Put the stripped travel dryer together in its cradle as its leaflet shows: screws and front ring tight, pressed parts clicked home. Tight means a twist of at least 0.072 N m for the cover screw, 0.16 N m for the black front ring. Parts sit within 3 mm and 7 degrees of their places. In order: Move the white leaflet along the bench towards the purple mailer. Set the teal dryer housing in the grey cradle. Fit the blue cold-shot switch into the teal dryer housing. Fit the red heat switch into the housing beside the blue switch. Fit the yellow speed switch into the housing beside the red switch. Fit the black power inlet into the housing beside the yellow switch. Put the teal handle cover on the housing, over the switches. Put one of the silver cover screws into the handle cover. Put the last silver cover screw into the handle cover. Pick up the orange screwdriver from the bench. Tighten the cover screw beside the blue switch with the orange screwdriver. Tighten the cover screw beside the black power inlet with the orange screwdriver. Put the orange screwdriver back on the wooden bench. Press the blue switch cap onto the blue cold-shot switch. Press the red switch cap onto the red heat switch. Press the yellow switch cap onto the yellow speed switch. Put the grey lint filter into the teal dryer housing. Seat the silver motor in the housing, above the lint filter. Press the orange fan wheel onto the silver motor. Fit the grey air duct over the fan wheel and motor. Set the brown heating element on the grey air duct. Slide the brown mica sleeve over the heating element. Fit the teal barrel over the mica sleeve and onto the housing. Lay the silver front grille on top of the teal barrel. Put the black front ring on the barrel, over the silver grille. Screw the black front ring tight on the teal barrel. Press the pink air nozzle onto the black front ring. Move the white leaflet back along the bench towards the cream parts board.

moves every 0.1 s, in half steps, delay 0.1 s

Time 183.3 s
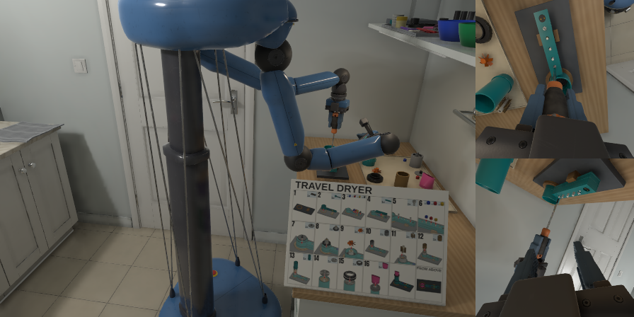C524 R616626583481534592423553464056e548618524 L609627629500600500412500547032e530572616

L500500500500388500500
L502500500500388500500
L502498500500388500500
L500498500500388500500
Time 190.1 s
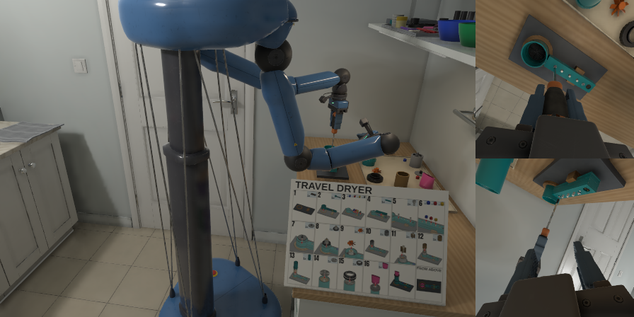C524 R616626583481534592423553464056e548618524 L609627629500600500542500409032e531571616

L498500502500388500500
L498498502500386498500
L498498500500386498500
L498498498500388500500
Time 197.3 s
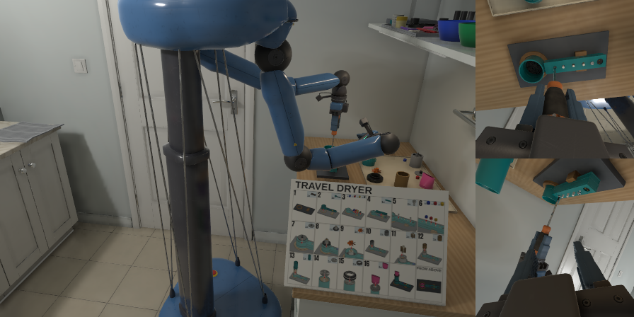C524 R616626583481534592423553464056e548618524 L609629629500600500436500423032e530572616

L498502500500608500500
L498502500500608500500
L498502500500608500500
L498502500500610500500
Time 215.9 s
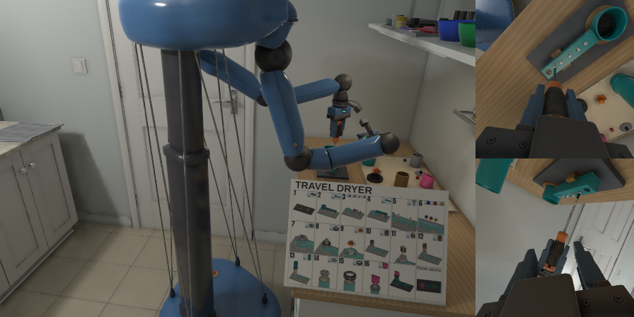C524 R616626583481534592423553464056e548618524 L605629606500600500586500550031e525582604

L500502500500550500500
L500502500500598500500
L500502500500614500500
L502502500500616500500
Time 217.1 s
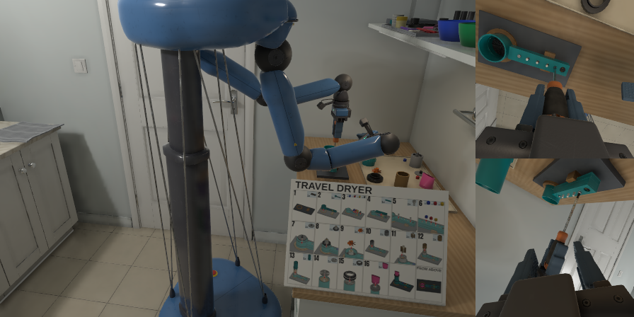C524 R616626583481534592423553464056e548618524 L605629606500600500474500403031e526581604

L500502498502616500500
L500502498500616500500
L500502500500616500500
L498502500500616500500
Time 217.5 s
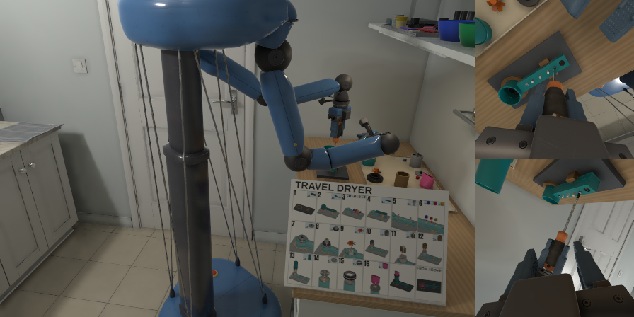C524 R616626583481534592423553464056e548618524 L605629605500600500414500449031e526581604

L498502500500616500500
L498502500500614500500
L498502500500614500500
L498502500500616500500
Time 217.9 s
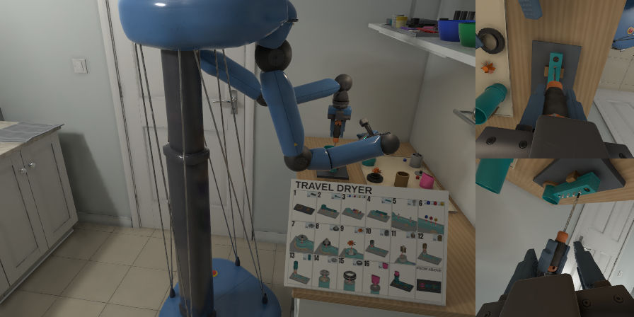C524 R616626583481534592423553464056e548618524 L605629605500600500410500544031e526582604

L498502500500616500500
L498502500500608500500
L498502500500566500500
L500502500500522500500
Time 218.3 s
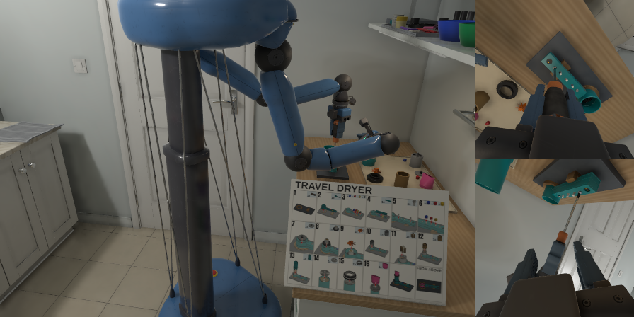C524 R616626583481534592423553464056e548618524 L605629605500600500462500593031e525582604

L500502500500504500500
hold
L500502500500498500500
L500500500500488500500
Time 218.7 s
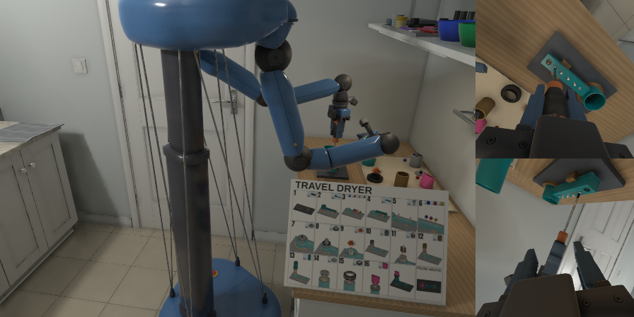C524 R616626583481534592423553464056e548618524 L605629605500600500464500593031e526582604

L500498500500480500500
L500492500500486500500
L500486500500486500500
L500488500500450500500
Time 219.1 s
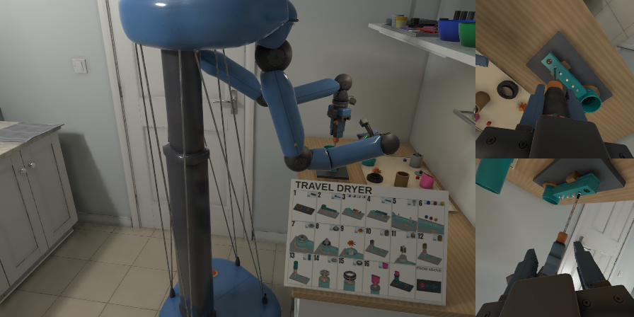C524 R616626583481534592423553464056e548618524 L605628605500600500453500588031e526582604

L500492498500408500500
L500496498500390500500
L500498498500388500500
L500498500500388500500
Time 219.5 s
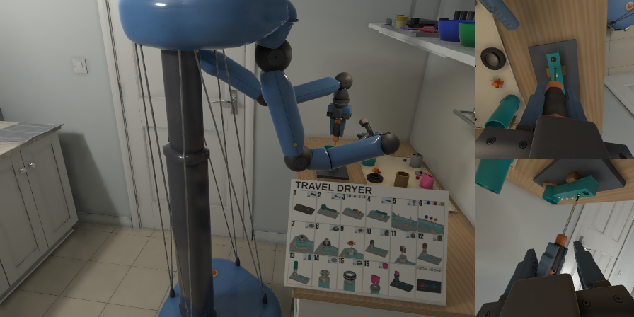C524 R616626583481534592423553464056e548618524 L605627605500600500405500530031e526581604

L500498500500388500500
L500498500500386500500
L500498500500386500500
L500498500500388500500
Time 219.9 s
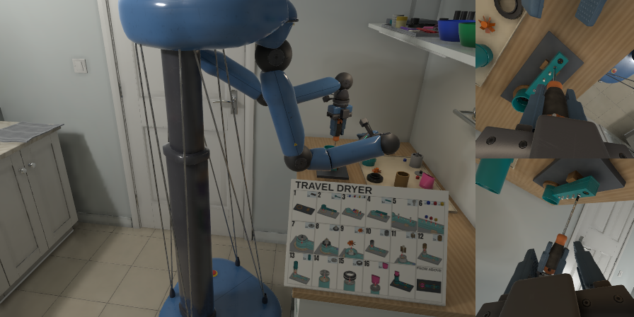C524 R616626583481534592423553464056e548618524 L605627605500600500415500447031e526581604

L500498502500388500500
L500498502500386500500
L500498502500386500500
L498498500500388500500
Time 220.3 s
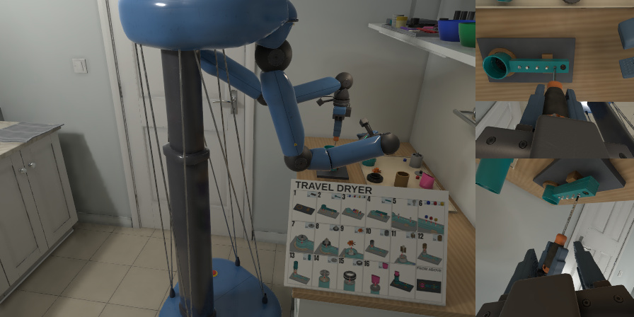C524 R616626583481534592423553464056e548618524 L605627606500600500486500401031e526581604

L498498500500388500500
L498500500500386500500
L498498502500386500500
L498498502500388500500
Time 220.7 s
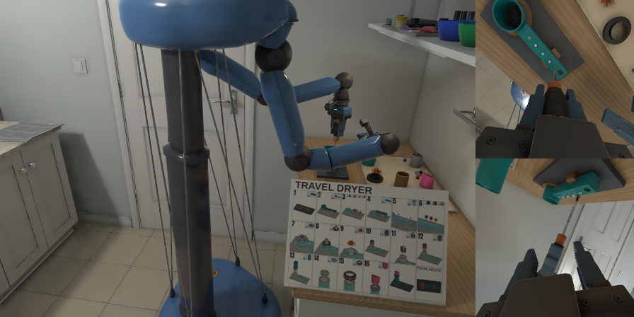C524 R616626583481534592423553464056e548618524 L605627606500600500566500425031e526581604

L498500500500388500500
L498500500500388498500
L498498500500388498500
L498498500500388500500
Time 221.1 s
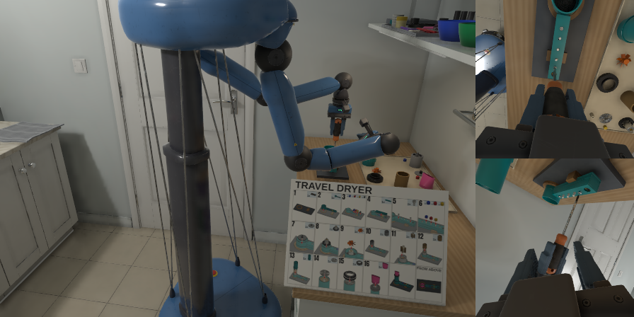C524 R616626583481534592423553464056e548618524 L605627606500600500600500502031e526582604

L498500498500394500500
L500506498500434500500
L500514500
hold
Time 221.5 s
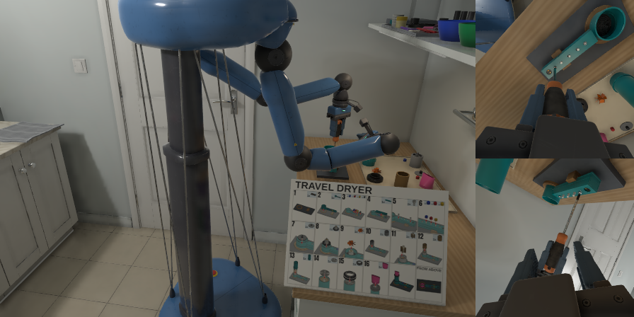C524 R616626583481534592423553464056e548618524 L605629606500600500587500550032e526582604

L498504502500500500500
hold
hold
L500502500500550500500
L500502500500598500500
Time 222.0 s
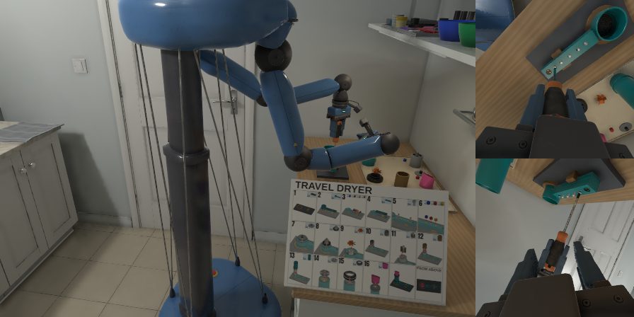C524 R616626583481534592423553464056e548618524 L605629606500600500589500546031e525582604

L500502500502614500500
L500502500502618500500
L502502500500618500500
L502502500500616500500
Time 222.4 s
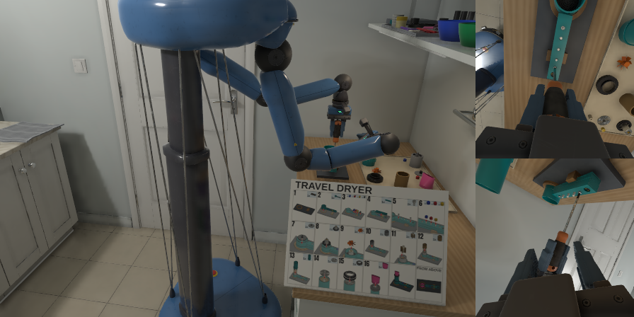C524 R616626583481534592423553464056e548618524 L605629606501600500592500462031e526582604

L500502500500616500500
L500502500500616500500
L500502500502616500500
L500502498502614500500
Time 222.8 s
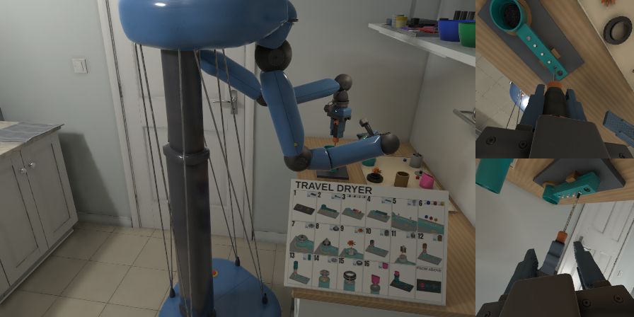C524 R616626583481534592423553464056e548618524 L605629606500600499539499408031e526582604

L500502498502614500500
L500502500500616500500
L500502500500616500500
L500502500502616500500
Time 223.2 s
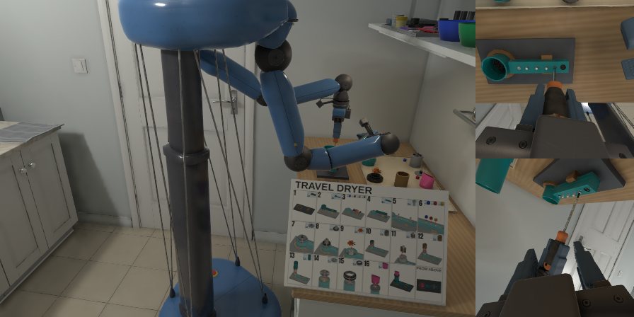C524 R616626583481534592423553464056e548618524 L605629605500600500453500412031e526581604

L498502498502616500500
L498502500500614500500
L498502500500614500500
L498502500500616500500
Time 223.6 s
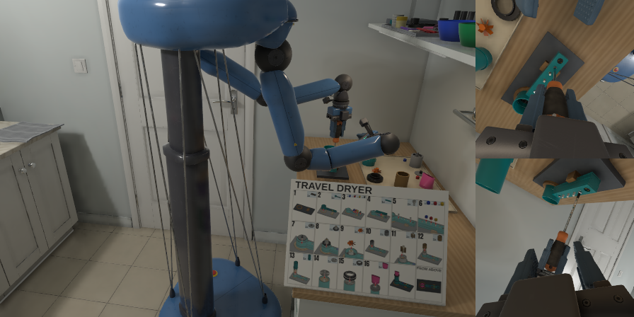C524 R616626583481534592423553464056e548618524 L605629605500600500402500480031e526582604

L498502500502616500500
L498502500500614500500
L498502500500616500500
L498502502500608500500
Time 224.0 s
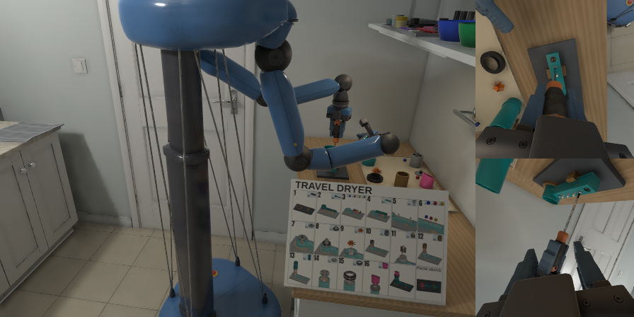C524 R616626583481534592423553464056e548618524 L605629605500600500430500571031e525582604

L500502500500566500500
L500502500500522500500
hold
hold
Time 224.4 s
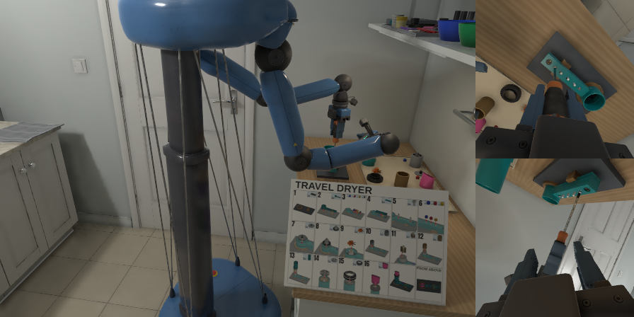C524 R616626583481534592423553464056e548618524 L605629605500600500464500593031e525582604

L500500500500488500500
L500498500500480500500
L500492500500486500500
L500486500500486500500
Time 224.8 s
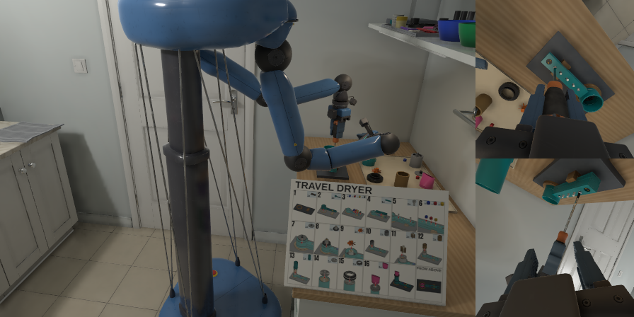C524 R616626583481534592423553464056e548618524 L605629605500600500456500590031e525582604

L500488500500450500500
L500492498500408500500
L500496498500392500500
L500496498500388500500
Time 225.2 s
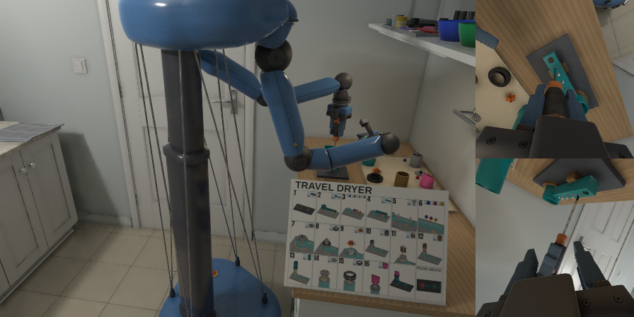C524 R616626583481534592423553464056e548618524 L605627605500600500419500559031e526581604

L502498500500386500500
L502498500500388500500
L500498500500388500500
L498498500500386500500
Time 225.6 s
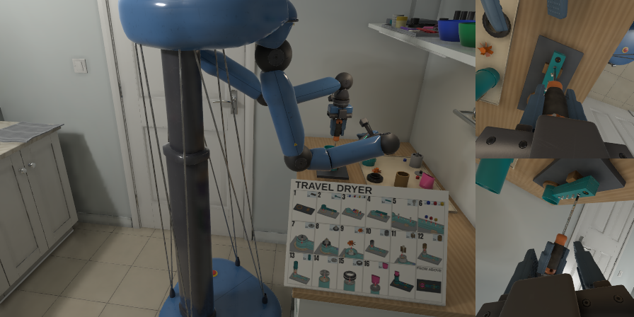C524 R616626583481534592423553464056e548618524 L605627605500600500403500477031e526581604

L500498502500386500500
L500498502500388500500
L500500502500388500500
L498500500500386500500
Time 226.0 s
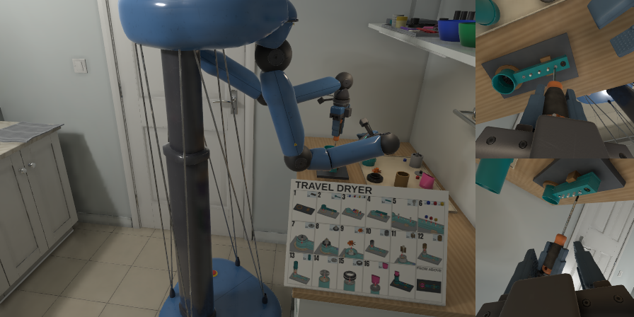C524 R616626583481534592423553464056e548618524 L605627605500600500454500411031e526581604

L498498500500388500500
L498500500500388500500
L500500502500386500500
L498498502500388500500
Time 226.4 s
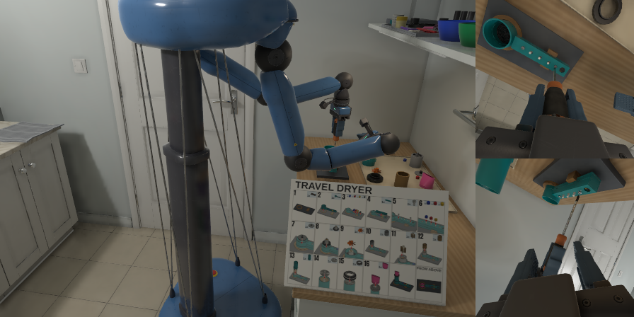C524 R616626583481534592423553464056e548618524 L605627606500600500539500408031e526581604

L498498500500388498500
L498500500500386498500
L498498500498386500500
L498498500498388500500
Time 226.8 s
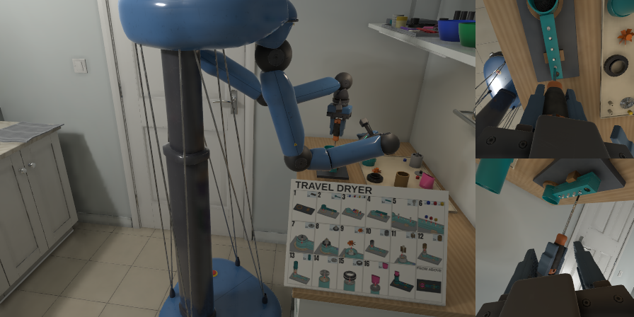C524 R616626583481534592423553464056e548618524 L605627606500600500592500460031e526581604

L500498500500388500500
L500500500500396500500
L500506498500434500500
L498514498
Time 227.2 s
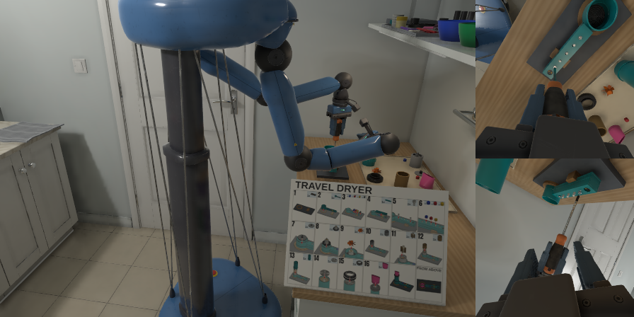C524 R616626583481534592423553464056e548618524 L605627606500600500589500546031e526581604

L498510500
hold
hold
L500502500502548500500
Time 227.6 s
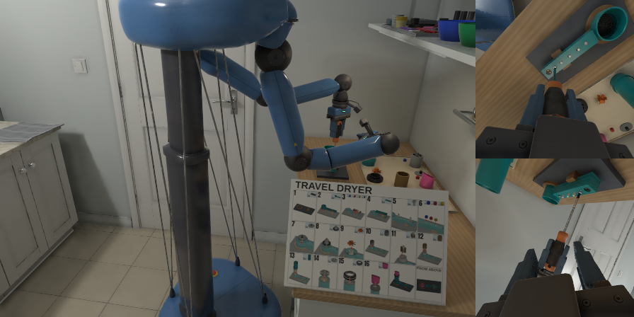C524 R616626583481534592423553464056e548618524 L605629606500600500587500550031e525582604

L500502500502598500500
L502502500500614500500
L502502502500616500500
L502502500500616500500
